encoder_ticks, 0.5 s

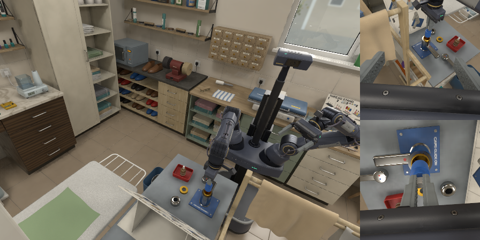R joints -22 55 -23 39 -1 91 99, 627 -123 188, 0 0 -100, 100 -2 0, 8. L joints -89 -31 -37 103 -40 60 -172, 392 140 428, 65 -54 -53, -64 -77 0, 110. Torso joints 477. Base. Camera 1275 -1 993, -73 -37 -58, -51 86 9
1792,2672,1784,2497,2037,3080,3177,8,1032,1696,1628,3215,1595,2733,91,110,477,0,0,2048

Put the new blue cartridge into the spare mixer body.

1793,2680,1785,2553,2038,3017,3180,0,1032,1696,1628,3215,1595,2733,91,110,477,0,0,2048
